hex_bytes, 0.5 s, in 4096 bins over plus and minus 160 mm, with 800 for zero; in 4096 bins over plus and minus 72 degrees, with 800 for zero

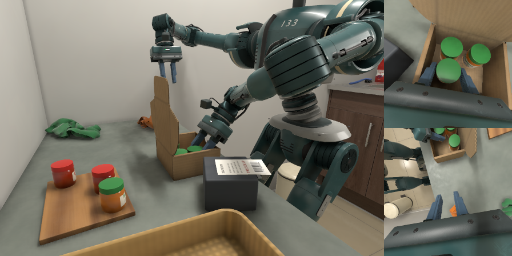R -87 76 873, 10 97 -23, -92 1 -39, 28. L 6 272 626, -60 75 -26, -39 0 92, 55. Base. Camera 313, 0 29 96, 100 1 0

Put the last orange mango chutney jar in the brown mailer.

800800800800800800BF0A117965257E87EE824799800800800
